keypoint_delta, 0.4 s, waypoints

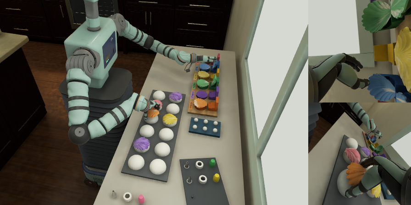R -21 899 935, 6 99 8, 66 -11 74, 72, tips 12 -3 105, 18 83 106, 3 82 105. L 372 832 1353, 81 42 42, -59 55 59, 34, tips 13 -16 104, 18 -63 105, 3 -63 106. Base. Camera 1811, 0 66 75, 100 1 0

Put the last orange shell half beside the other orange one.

R543457502435476570432492530t500505500i500497501m500499500 L445436474477550464488551459t500500500i500500500m500500500 B500500500
